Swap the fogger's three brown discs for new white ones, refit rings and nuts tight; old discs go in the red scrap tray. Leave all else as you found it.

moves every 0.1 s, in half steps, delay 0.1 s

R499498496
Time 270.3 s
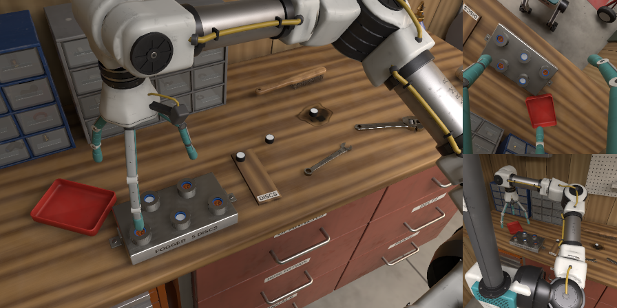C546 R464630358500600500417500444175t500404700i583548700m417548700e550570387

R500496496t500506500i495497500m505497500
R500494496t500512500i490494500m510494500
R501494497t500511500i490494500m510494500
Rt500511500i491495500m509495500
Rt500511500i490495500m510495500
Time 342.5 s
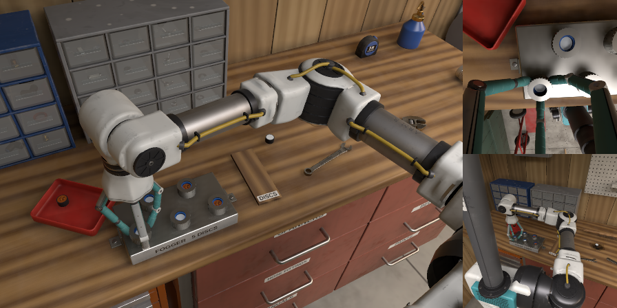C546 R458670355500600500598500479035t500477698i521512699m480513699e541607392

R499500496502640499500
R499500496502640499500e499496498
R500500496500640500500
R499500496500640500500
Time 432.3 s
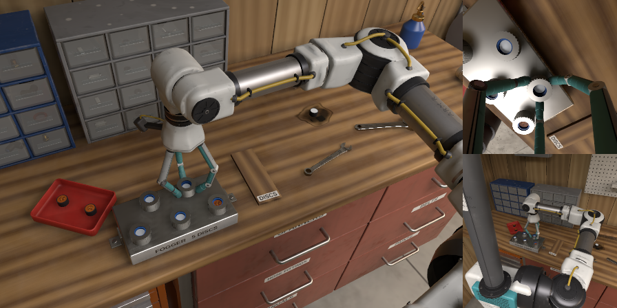C546 R478671385500600500564500577035t500476699i520512699m479512699e567600407

R500500496500496500500t500512496i482491494m516489494
R500500496500486500500t500504499i494497499m506496499
R500500496500446500500t500499500i501500500m499500500e503502501
R500498496500400500500t500499500i501500500m499501500
R499498498500368500500t500498500i501500500m499501500
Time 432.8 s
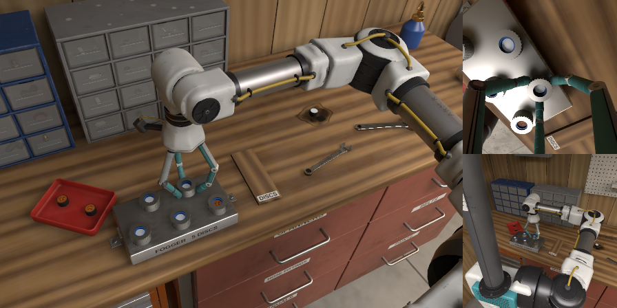C546 R478671385500600500556500583038t500475699i521513700m478512699e567601407

R499498498500356500500t500498500i501500500m498502500e501512502
R499498498500354500500t500498500i502500500
R499498496500354500500
R499498498500354500500t500499500i502501499
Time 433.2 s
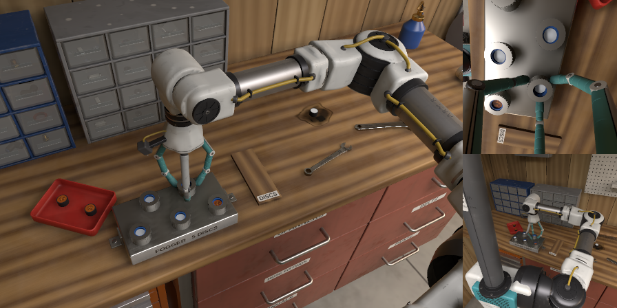C546 R478671385500600500477500597042t500473699i523514700m475514699e567602407

R499498498500354500500t500499500e503510501
R499498498500354500500i501501500
R499496496500354500500t500499500
R499498496500354500500
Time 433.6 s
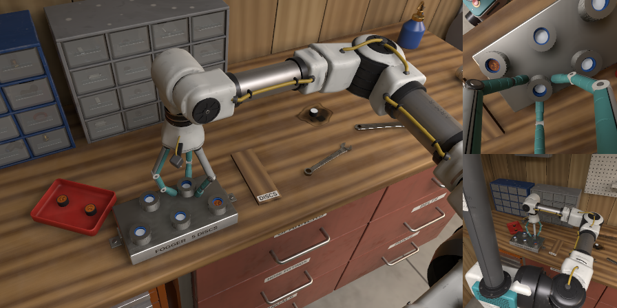C546 R478671385500600500410500544045t500472699i525514699m475514699e567604407

R499498498500354500500e498508501
R501498497500354500500
R501498497501354502500
R500498496501354502500e503508501
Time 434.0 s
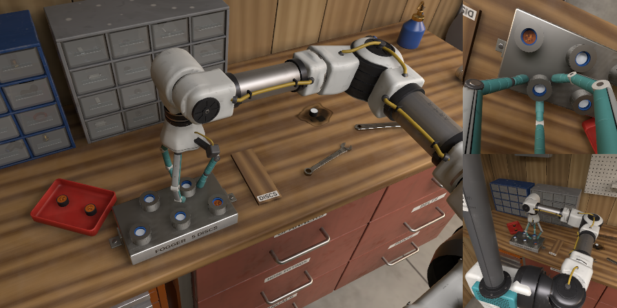C546 R478671385500600499409500459046t500471699i526515699m475514699e567606407

R499498498502354499500
R499496496502354499500
R499498496502354499500
R499498496500354500500e503506501
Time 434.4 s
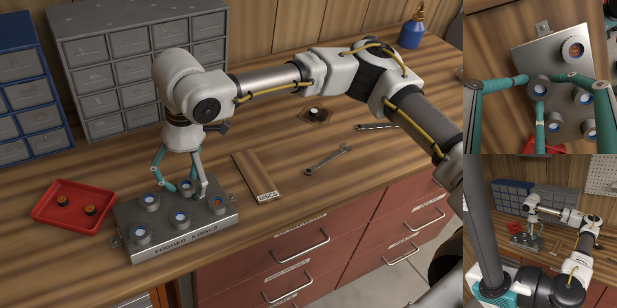C546 R478670385500600500474500404046t500471699i526515699m475514699e567607407

R501498497500354500500
R499498498500354500500
R499498498500360500500t500501500i498499500m502499500
R499498498500396500500t500504500i496498500m504498500e500504500
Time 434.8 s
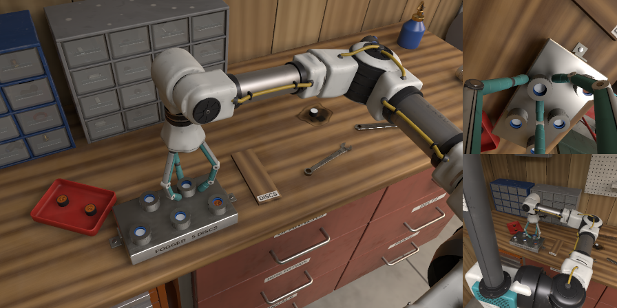C546 R478670385500600500558500418046t500471699i526515699m475514699e567608407

R499498496500436500500i496498500
R499496496500470500500t500504500i496498500m503498500
Rt500504500i500499500m500501500
R499498498t500502500i496497499m503498500
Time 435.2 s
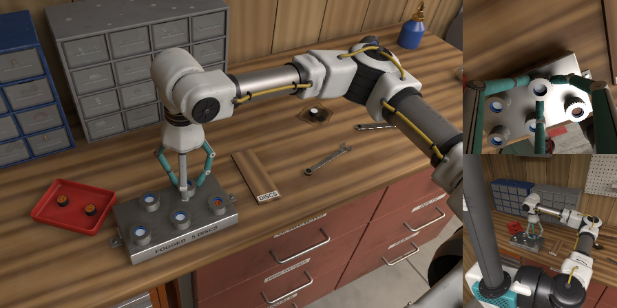C546 R478670385500600500589500455039t500475699i523514700m478512699e566608407

R501498497501510502500t500508498i487491496m513493497
R501498497503550501500t500514495i478487492m521488492
R501498497502598499500i480488493m519490493
R499498498500630500500t500511497i484491495m515492495e500494500
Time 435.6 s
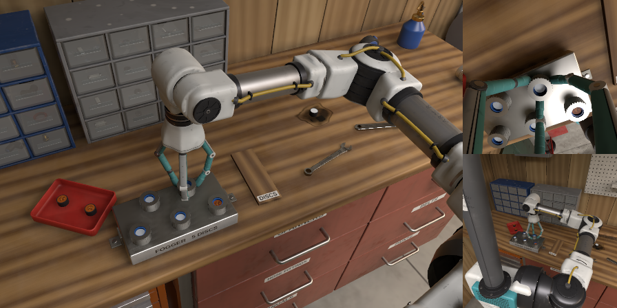C546 R478670385500600500586500449036t500476699i522512699m480512699e567609407

R499498498500642500500m514492495
R501498497500646500500
R501498497500646500500e500494500
R501498497500646500500
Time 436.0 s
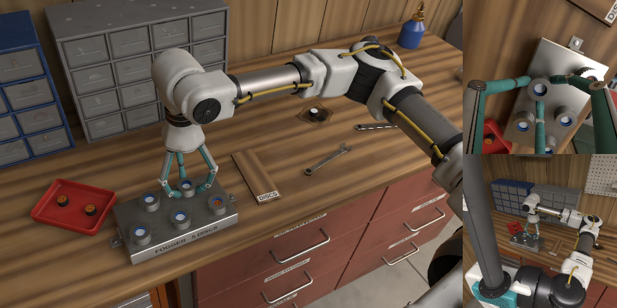C546 R478671385500600500522500402036t500476699i522512699m480512699e567608407

R501498497500646500500
R500498496500646500500e500492500
R499498496500646500500i482491494m516491495
R500498496500646500500i484492495m514492495
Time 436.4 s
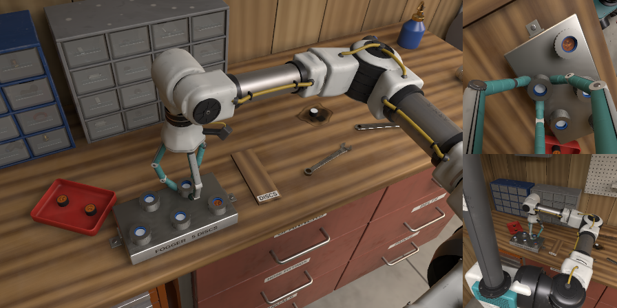C546 R478671385500600500439500421036t500476699i522512699m480512699e567607407

R500498496500646500500e500494500
R499498496500646500500
R499498496500646500500
R499498496500646500500e502492499
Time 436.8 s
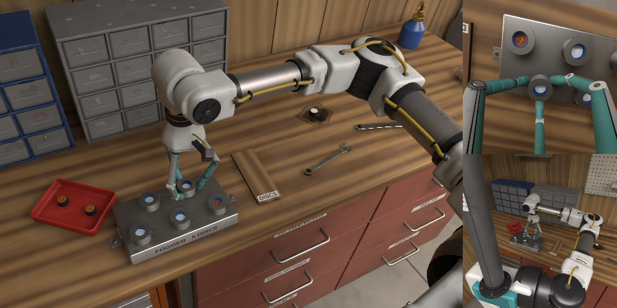C546 R478671385500600500400500497036t500476699i521513699m479511699e567605407

R499498496500646500500t500512497i483491495m516491495
R499498496500646500500t500513497i481490494m519490494
R499498496500646500500t500511497i484492495m515492495e504488500
R499498496500646500500i484491495m516491495
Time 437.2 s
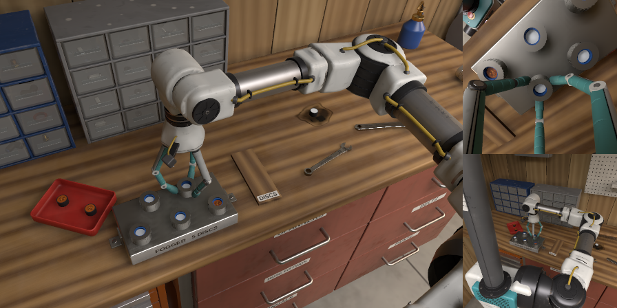C546 R478671385500600500434500575035t500476699i521513699m479511699e567603407

R499496496500648500500t500513497i481489494m519490494
R499498496500648500500t500511497i483490495m517491495
R499498496501638502500
R499498496502596499500t500513496i481489493m519490493e502490499
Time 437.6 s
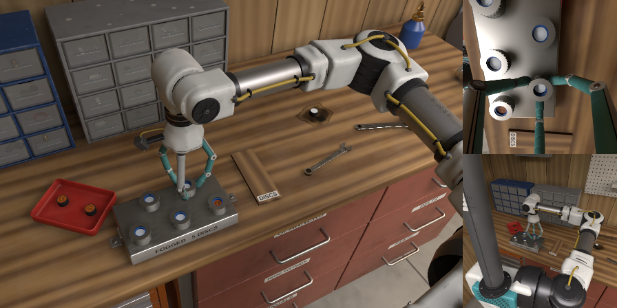C546 R478671385500600499516500599035t500476699i521513699m479512699e567602407

R499498498500550500500t500510497i484491495m515491495
hold
R499496498500504500500
Rt500512497i482489494m518491494
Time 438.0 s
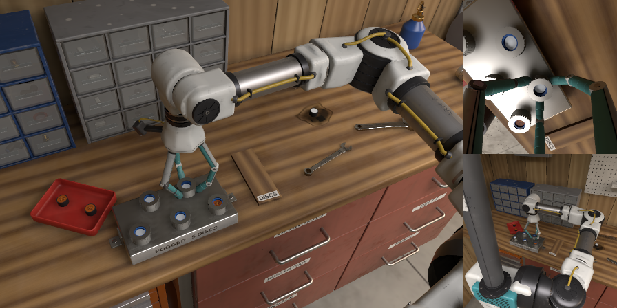C546 R478671385500600500556500583036t500476698i521513699m479512699e567600407

Rt500510498i484491495m516492495
Rt500508498i488493496m512494496
R499498498500498500500t500503499i496498499m504498499
R499498496500486500500t500499500i501500500m499500500
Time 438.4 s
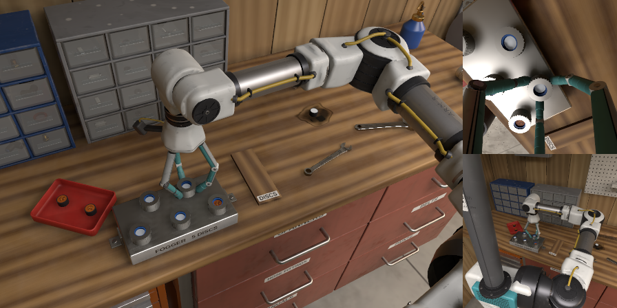C546 R478671385500600500556500583036t500476699i521513699m479512699e567600407

R499498498500448500500t500499500i501501500m499500500
R499498498500404500500t500498500i502501500m499501500
R499498498500372500500t500498500m499502500e501512502
R499498498500360500500
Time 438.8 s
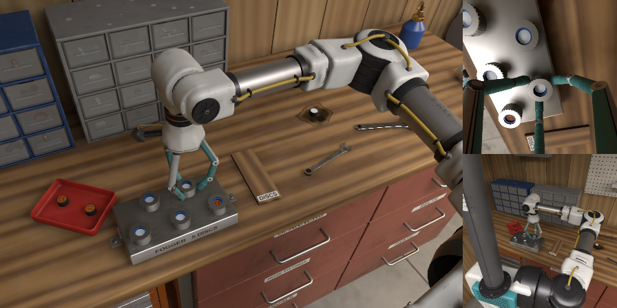C546 R478671385500600500523500597041t500474699i523515699m477513699e567601407

R499498496500356500500
R500498496500356500500i501500500m499501500e498512501
R500498496500356500500t500499500i502500500
R501498497500358500500t500498501
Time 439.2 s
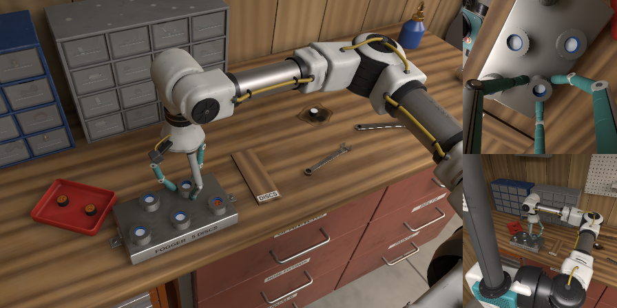C546 R478671385500600500441500581043t500473699i524515700m476514699e567603407

R499498498500358500500m499500500e503508501
R499498498500358500500
R499498498500356500500
R499498496500356500500
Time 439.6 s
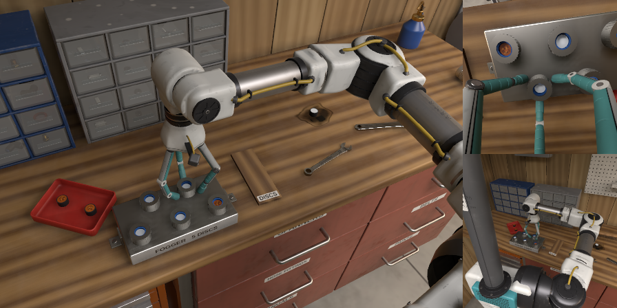C546 R478671385500600500400500508046t500471700i526515700m475514699e567604407

R499498498500356500500e503508501
R499498496500356500500
R500498496500356500500
R500498496500358500500
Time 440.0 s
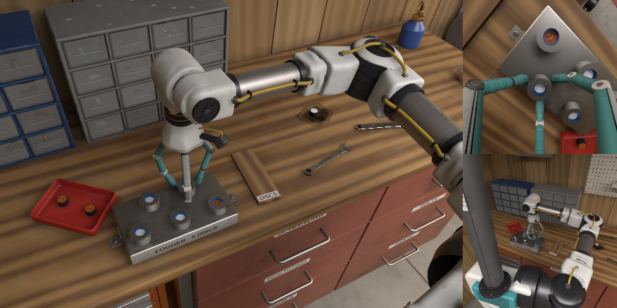C546 R478671385500600500430500429046t500471700i526515700m475514699e567606407

R499498498501358502500e498506501
R499498498501358502500
R499498498501356502500
R500498496502356499500e500506500
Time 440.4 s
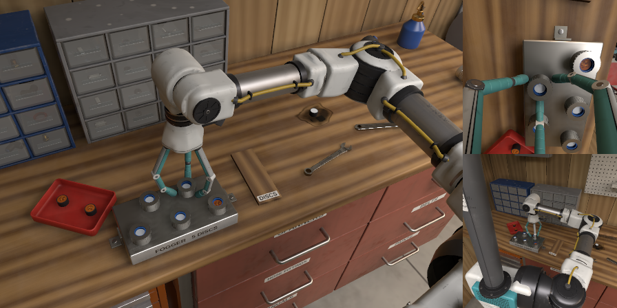C546 R478671385500600500508500400046t500471700i526515700m475514699e567607407

R501498497502356499500
R500498496502364499500t500503500i498498500m502499500
R499498498500398500500t500505500i496497500m504498500
R499498498500438500500t500505500i496498500m504498500
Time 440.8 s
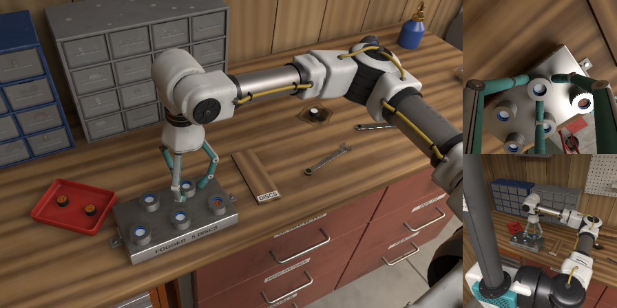C546 R478671385500600500580500440043t500473700i524514700m476514699e567608407

R499498498500472500500t500505500i495498500m504498500
R499498496500488500500t500502500i498499500m502500500
Rt500508497i491494497m510495497
R499498496500508500500t500515495i482489494m519490494
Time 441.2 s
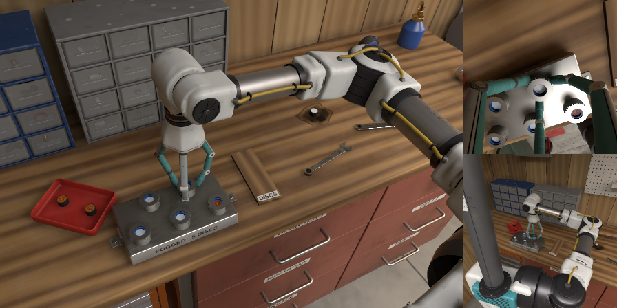C546 R478671385500600500590500456038t500475700i522513700m477512700e567609407

R500498496500552500500t500513496i484490494m517492495e503494501
R500498496500598500500
R501498497500630500500i483491494m514491495
R501498497500642500500i482492494e503494501
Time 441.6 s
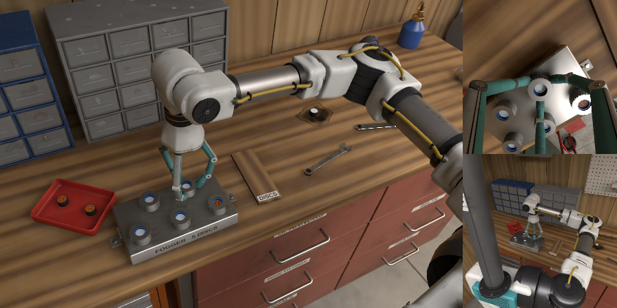C546 R478671385500600500569500428035t500477699i522511699m480513699e567608407

R500498496500646500500
R500498496502646499500
R499498496500646500500
R499498496500646500500t500514496i481491494m517490494e497492499
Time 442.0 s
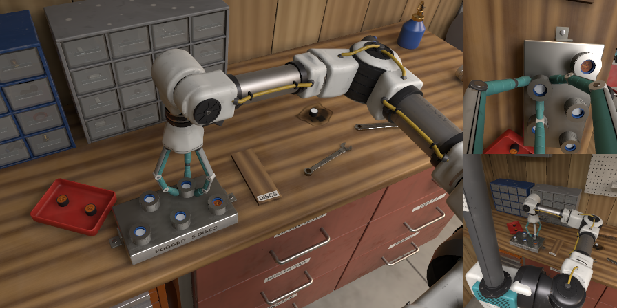C546 R478671385500600500489500401035t500476699i522511699m479512699e567607408

R499498496500646500500t500512497i483492495m515492495
R499496496500646500500t500514496i481491494m517490494
R499498496500646500500t500512497i483493495m515492495e504494500
R499498496500646500500t500514496i481491494m517490494
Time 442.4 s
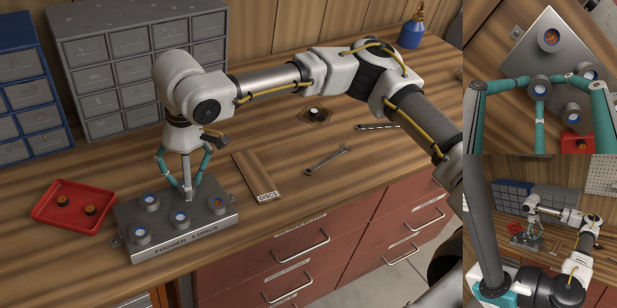C546 R478671385500600500416500445035t500476699i522511699m479512699e567606407

R499498496500646500500t500516495i479490493m519489493
R499498496500646500500t500518495i476489492m522488492e500494500
R499498496500646500500
R499496496500646500500
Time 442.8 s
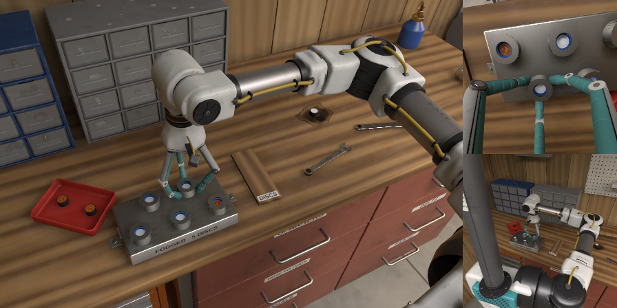C546 R478671385500600500404500530035t500477699i521512699m479512699e567605407

R499496496500646500500t500517495e504490500
R499498496500646500500
R499498496500648500500
R499498498500648500500e504488500
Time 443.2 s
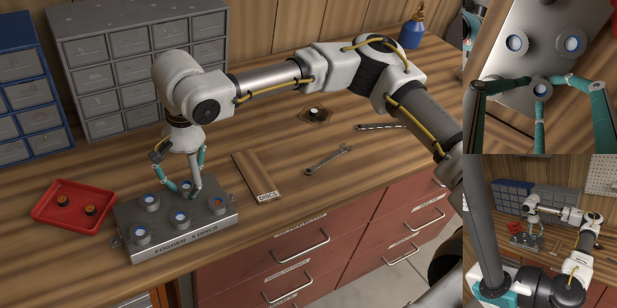C546 R478671385500600500462500592035t500477699i521512699m479512699e567603407

R499498498500646500500
R499496498500638500500
R499496498500598500500
hold
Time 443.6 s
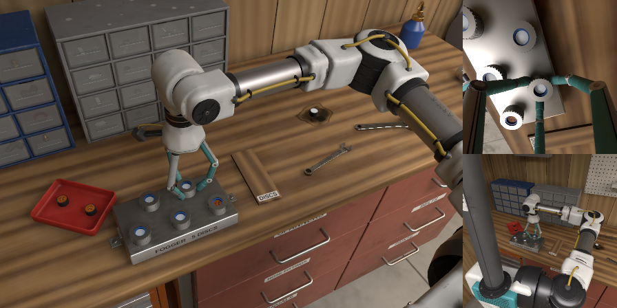C546 R478671385500600499545500589035t500477699i521512699m479512699e567601407

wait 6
R499494498
hold
hold
R499494498502498499500t500508498i488494497m512494497
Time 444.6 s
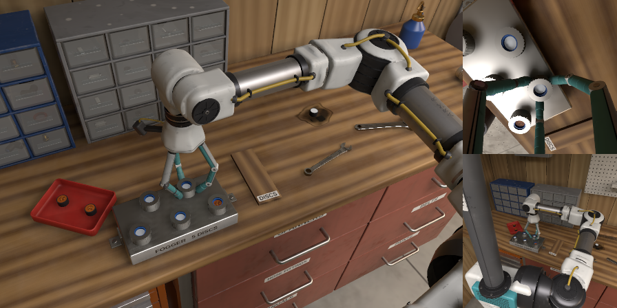C546 R478671385500600499556500583035t500477699i521512699m479512699e567601407

R499494498502488499500t500501500i500500501m501500500
R499496498500448500500t500499500i501500500m499500500
R499496498500404500500t500499500i501501500m499501500e503506501
R501498497500372500500t500498499i502501499m500501499
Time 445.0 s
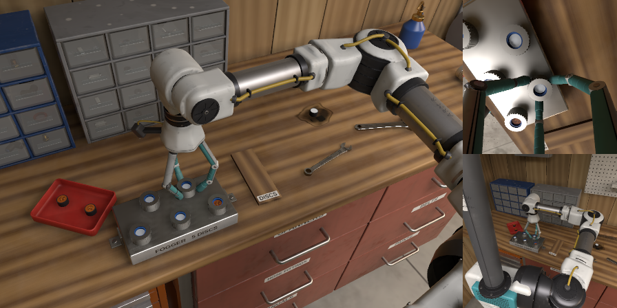C546 R478671385500600500541500591039t500475699i522513700m476512700e567601407

R501498497500360500500t500498499i502501499m499502499
R500500496500358500500i502501500
R501500497500356500500t500499500m499501500e501512502
R499498498500356500500t500499501
